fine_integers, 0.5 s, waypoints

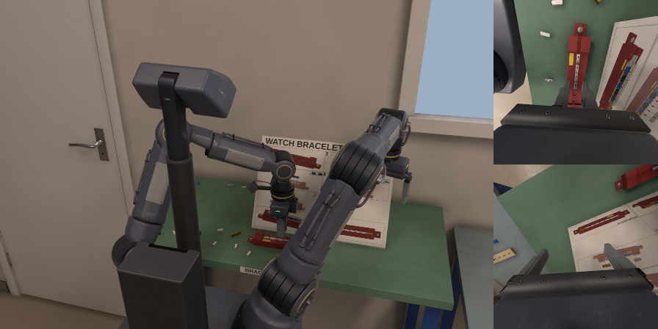R 425 -404 181, 0 0 -100, 30 95 0, 110. L 348 -126 57, 1 0 -100, 100 0 1, 23. Base. Camera -766 -379 887, 84 27 -47, 29 -96 -3
42515,-40394,18083,4739,31039,-69,11000,34762,-12615,5744,22199,22159,73,2274,0,0,0

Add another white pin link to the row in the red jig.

38354,-47011,18063,6440,30733,62,11000,34963,2727,7041,22485,21953,32,2274,-1,-2,1
